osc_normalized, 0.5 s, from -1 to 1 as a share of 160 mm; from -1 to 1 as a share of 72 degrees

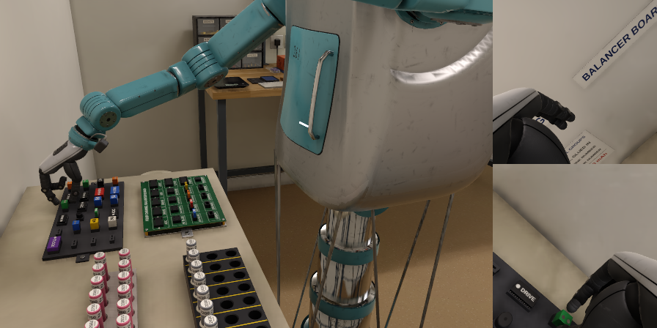R 590 -250 39, 0 1 -100, 100 -1 0, 9, tips 15 30 125, 15 64 125, 7 43 74. L 516 -37 506, 0 0 -100, -100 0 0, 96, tips 15 12 123, 21 -106 124, 4 -106 125. Base. Camera 397 654 476, -23 -89 -39, -97 25 0

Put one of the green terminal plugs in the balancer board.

[0.002, 0.003, -0.021, 0.000, 0.000, 0.000, 0.97, 0.006, 0.037, 0.000, 0.007, -0.030, 0.000, 0.000, 0.000, 0.000, 0.000, 0.000, 0.000, 0.000, 0.000, 0.000, -1.00, 0.000, 0.000, 0.000, 0.000, 0.000, 0.000, 0.000, 0.000, 0.000, 0.000, 0.000, 0.000]
